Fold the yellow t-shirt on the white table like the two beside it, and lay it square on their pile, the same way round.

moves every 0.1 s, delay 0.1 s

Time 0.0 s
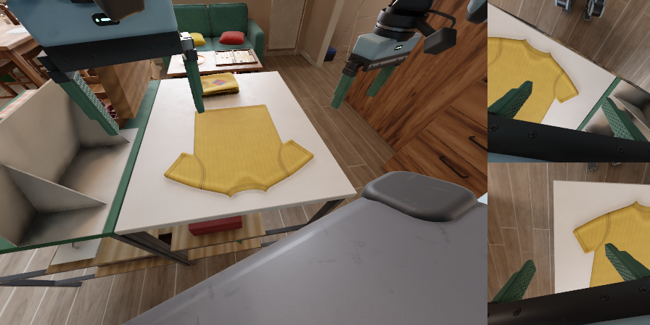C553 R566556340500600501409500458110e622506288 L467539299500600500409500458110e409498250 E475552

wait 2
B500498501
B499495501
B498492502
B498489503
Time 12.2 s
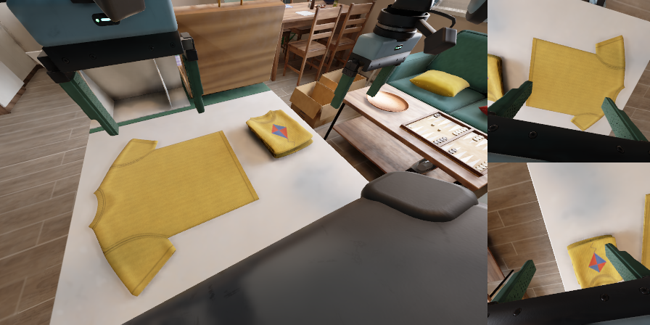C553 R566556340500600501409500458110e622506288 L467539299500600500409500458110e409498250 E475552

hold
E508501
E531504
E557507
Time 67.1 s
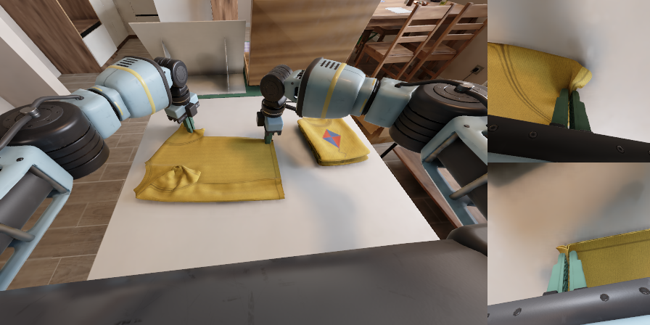C555 R520611352500600501509501400005e579546304 L446612367500600500545500589005e427548293 E494554

hold
hold
R500504499499500499500
L498504500
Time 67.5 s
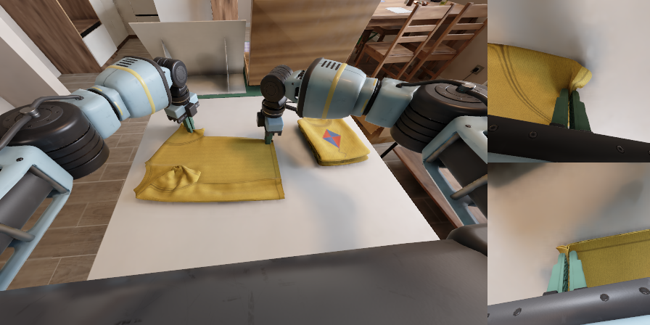C555 R520611352500600501508501400005e580546304 L446612367500600500545499589005e427548293 E494554

hold
hold
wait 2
R501502500 L498502502500500501500
R501501500 L498500504501500501500
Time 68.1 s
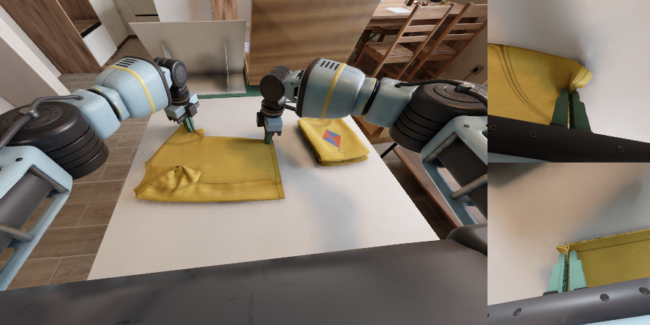C555 R520611352500600500509500400005e579546304 L446612367500600500545499589005e427548293 E494554

R500500500 L499498507503500501500
R500499500 L498497509504500501500
R500498500500500501500 L499497509504500501500
L500497508504500500500
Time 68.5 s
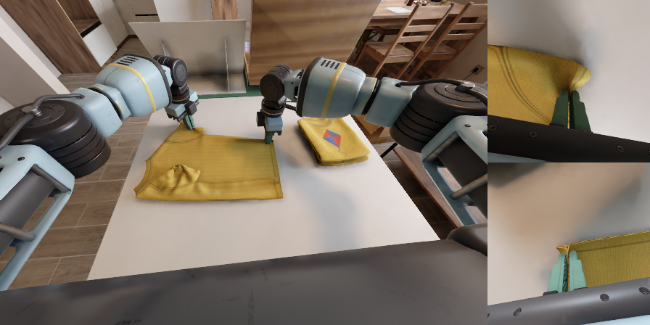C555 R520610351500600500509500400005e580546304 L445611369499600505545496589005e428548292 E494554

L500498505503500500500
hold
hold
R500498499502500500500 L500494500502497496500
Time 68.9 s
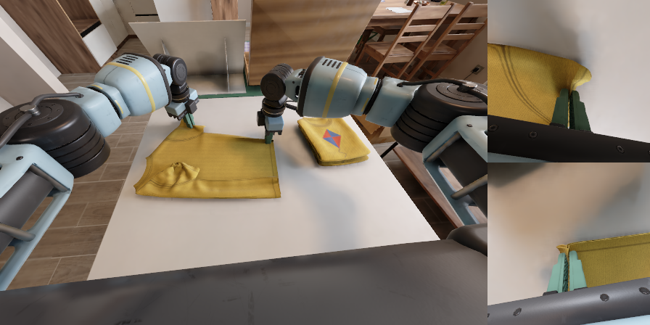C555 R520610351500600500509500400005e580546304 L445610371499600508545493589005e428547292 E494554

R500495499505501500500 L500487498504494493500
R500493498506501500500 L499483494506492494500
R500493497507501500500 L501481490506491496500
R501494496508501500500 L501481487506490497500
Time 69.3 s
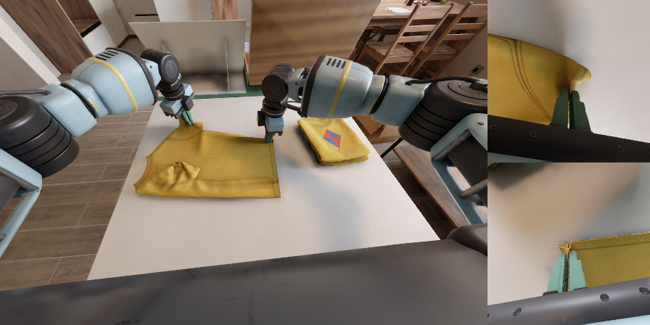C555 R520608351500600506508506400005e583544303 L445606370505599514537485592005e417545291 E494554

R500494494508501501500 L501482482506489498500e465485486
R500494492507501501500 L501483477507490498500
R500494491507500500500 L502484474507490498500
R500495490508500500500 L501487471506490498500
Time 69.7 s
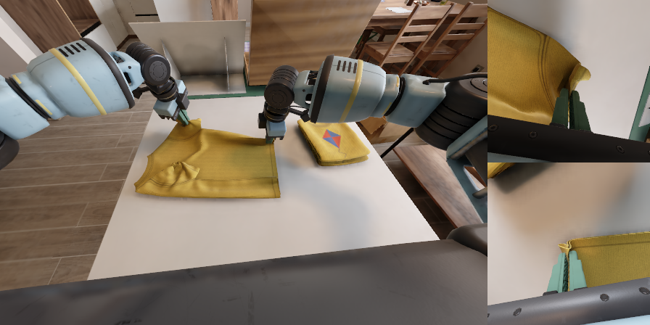C555 R520605348499598519506519402005e588542302 L446597361505596527520473594004e401539285 E494554

R500496489508501501500 L501489469506490499500
R500497488507501501500 L501492467507490499500
R500497488507501500500e507495497 L502494466507490499500e480492486
R500498489508501500500e505495498 L501496468506490499500
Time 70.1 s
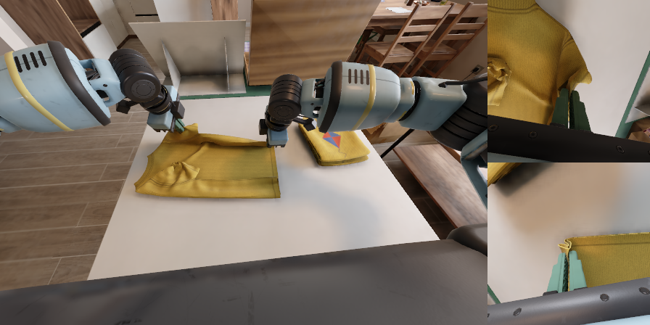C555 R520603343499595531505531405005e592541300 L447592347502593538505462592004e389536278 E494554

R500500490508501500500 L501498471506490500500
R500501491508501500500 L501501474507489500500
R501501492508501500500 L501503477507489501500
R500503492507501500500 L501506479506490501500
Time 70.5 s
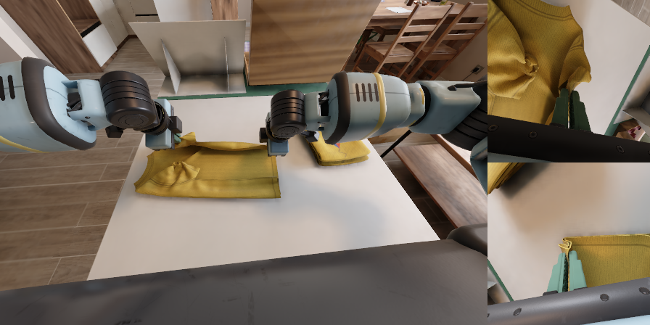C555 R520603339499590543503543410005e595540299 L447591334495588547490452587004e383534273 E494554

R500503493507501500500 L501508480506490501500
R500504494508500500500 L501510482506490501500
R500504495507500500500 L501510485506491501500
R500502497 L501507492504495501500
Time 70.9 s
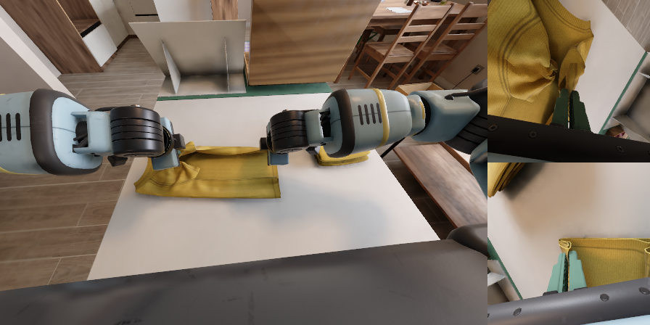C555 R520605336499585553502553415005e596542299 L448595326486583554478444580004e383537273 E494554

R499500499501500500500 L501502498501498501500
hold
L500500500
hold
hold
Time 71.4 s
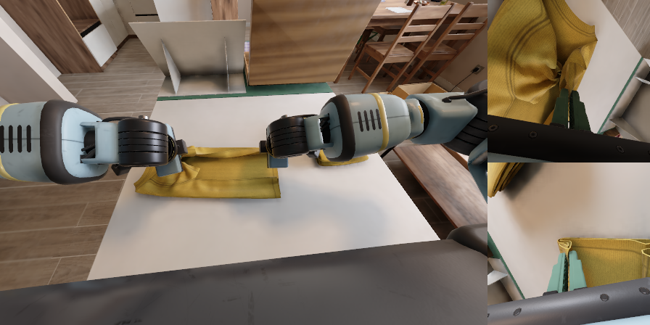C555 R520605335499584555502555416005e596542299 L448596325483581556476442578004e384538274 E494554

hold
R501502497504501501500 L500505493503496501500e503500503
R501503493508502501500 L501510487506492502500
R501504492509501500500 L502511485508491503500
R499504493509500500500 L501511486508491503500
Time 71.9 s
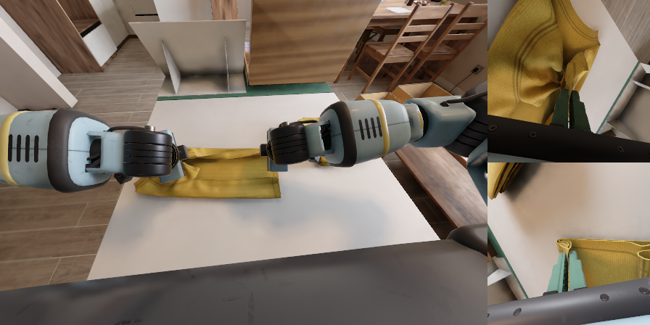C555 R520605334500580560500560420005e596544299 L448598322479579558473438574004e386539276 E494554

R499504495508500500500e495503502 L500511489507493503500
R500504496506500500500 L500509492506495503500
R500502498504500500500 L500505495
L500502498501499501500
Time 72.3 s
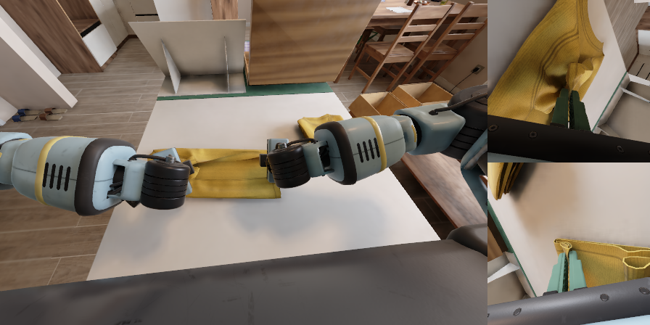C555 R520607331500573568500568427005e594545299 L448602317470571563469430564004e391544279 E494554

hold
hold
hold
R500498499500500500511 L501499500500500500512
R499497498499500500515 L501498500500500500516
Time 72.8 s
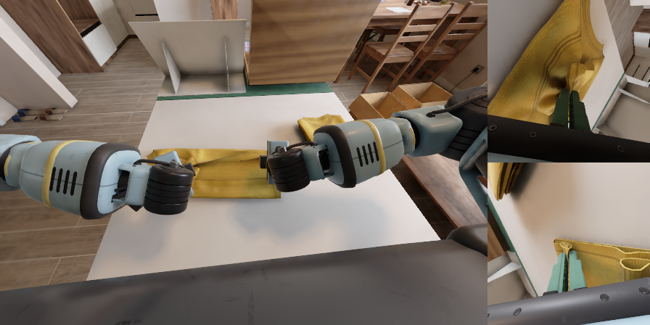C555 R520607331500572570500570428005e594546299 L448603316468570564469428562004e392545280 E494554

R499498497498500500500 L501498498499500499500
R500499495496500500500 L502499495496500498500
R500498491494500500500 L504499492493500497500
R500498488491500500500 L506499489491500496500
